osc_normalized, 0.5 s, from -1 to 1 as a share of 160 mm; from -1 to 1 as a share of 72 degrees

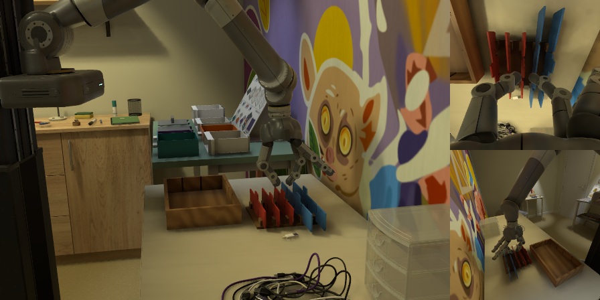R 694 -56 107, 6 1 -100, 98 17 6, 14, tips 0 -20 176, 30 125 157, 0 18 178, -30 125 157. Camera 561 -1250 482, -2 97 -24, 100 2 -2

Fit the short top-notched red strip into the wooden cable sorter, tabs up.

[-0.003, -0.005, -0.188, -0.002, -0.006, 0.006, 0.98, 0.000, 0.032, 0.001, 0.000, 0.000, 0.000, 0.000, -0.043, 0.000, 0.000, 0.000, 0.000]
